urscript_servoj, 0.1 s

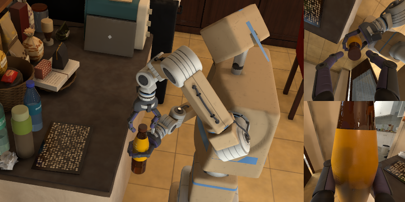R joints 5 9 -48 101 -13 -4 100, 342 113 152, 48 88 0, 88 -48 0, 0, tips 0 -7 142, 0 5 143. L joints 145 -3 -127 111 -35 37 -125, 318 71 262, 0 0 -100, -86 -50 0, 57, tips 0 38 146, 0 -36 147. Torso joints 480. Camera 225 1213 1292, 5 -78 -62, -99 -13 9
servoj([0.0836, 0.1556, -0.8430, 1.7627, -0.2268, -0.0782, 1.7390]) # right
rq_move(255) # right
set_thumb([0.000, -0.007, 0.142]) # right
set_index([0.000, 0.005, 0.143]) # right
servoj([2.5322, -0.0502, -2.2150, 1.9387, -0.6056, 0.6485, -2.1799]) # left
rq_move(139) # left
set_thumb([0.000, 0.038, 0.146]) # left
set_index([0.000, -0.036, 0.147]) # left
set_torso([0.480])

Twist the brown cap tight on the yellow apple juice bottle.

servoj([0.0875, 0.1565, -0.8417, 1.7641, -0.2300, -0.0830, 1.7432]) # right
set_thumb([0.000, 0.013, 0.129]) # right
set_index([0.000, -0.013, 0.136]) # right
rq_move(133) # left
set_thumb([0.000, 0.039, 0.146]) # left
set_index([0.000, -0.038, 0.147]) # left
